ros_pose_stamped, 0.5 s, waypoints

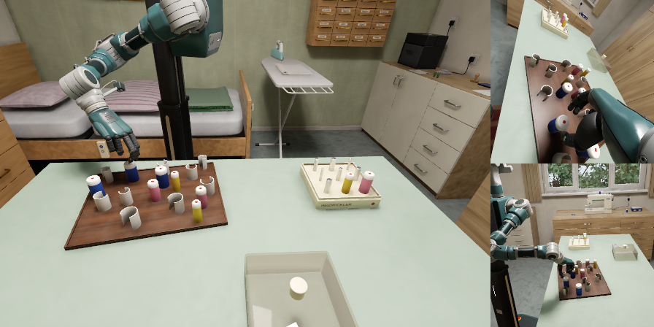R -20 -457 101, 0 -1 -100, 96 -30 0, 43, tips 15 18 124, 24 76 126, 7 76 126, -10 40 66, -21 40 59. Base. Camera 473 -997 487, -19 82 -54, 97 24 3
pose: {position: {x: -0.0204, y: -0.4572, z: 0.1011}, orientation: {x: 0.805, y: 0.593, z: -0.003, w: 0.003}}
gripper: {position: 0.0426}
thumb: {thumb_x: 0.0147, thumb_y: 0.0181, thumb_z: 0.1244}
index: {index_x: 0.0238, index_y: 0.0760, index_z: 0.1256}
middle: {middle_x: 0.0066, middle_y: 0.0756, middle_z: 0.1256}
ring: {ring_x: -0.0101, ring_y: 0.0404, ring_z: 0.0661}
little: {little_x: -0.0210, little_y: 0.0395, little_z: 0.0591}
base: {forward: 0.0000, left: 0.0000, turn_left: 0.000}

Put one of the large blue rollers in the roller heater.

pose: {position: {x: -0.0171, y: -0.4583, z: 0.0655}, orientation: {x: 0.801, y: 0.598, z: -0.002, w: -0.003}}
gripper: {position: 0.0428}
thumb: {thumb_x: 0.0148, thumb_y: 0.0179, thumb_z: 0.1244}
index: {index_x: 0.0237, index_y: 0.0760, index_z: 0.1255}
middle: {middle_x: 0.0066, middle_y: 0.0756, middle_z: 0.1255}
ring: {ring_x: -0.0101, ring_y: 0.0406, ring_z: 0.0659}
little: {little_x: -0.0207, little_y: 0.0396, little_z: 0.0592}
